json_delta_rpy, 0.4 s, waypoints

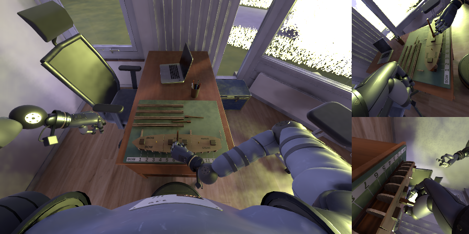R 373 -13 137, 85 1 -53, 1 100 3, 12, tips 15 27 124, 16 67 125, 7 42 70, -10 41 64, -21 38 56. L 391 350 252, 0 0 -100, -64 77 0, 0, tips 21 -44 81, 17 -48 125, 6 -43 75, -10 -40 66, -22 -39 59. Base. Head 0 54. Camera 134 1 735, 58 0 -82, 0 -100 0

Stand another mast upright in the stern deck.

{"right": {"position": {"x": -13.0, "y": -38.1, "z": 15.3}, "rotation": {"roll": -1.0, "pitch": 21.8, "yaw": -10.2}, "grip": 0.11, "thumb": {"thumb_x": -0.2, "thumb_y": 1.6, "thumb_z": -0.1}, "index": {"index_x": -0.2, "index_y": -1.6, "index_z": -0.5}, "middle": {"middle_x": -0.4, "middle_y": 1.0, "middle_z": 3.4}, "ring": {"ring_x": 0.0, "ring_y": -0.4, "ring_z": 1.4}, "little": {"little_x": -0.1, "little_y": 0.1, "little_z": 1.8}}, "left": {"position": {"x": 0.1, "y": -0.2, "z": 0.4}, "thumb": {"thumb_x": 0.5, "thumb_y": -0.3, "thumb_z": 0.0}, "index": {"index_x": -0.6, "index_y": -0.8, "index_z": 0.5}, "middle": {"middle_x": 0.0, "middle_y": 0.0, "middle_z": -0.1}, "ring": {"ring_x": -0.1, "ring_y": 0.3, "ring_z": 0.5}, "little": {"little_x": 0.0, "little_y": 0.0, "little_z": -0.1}}, "base": {"forward": 0.0, "left": -0.1, "turn_left": 0.0}}
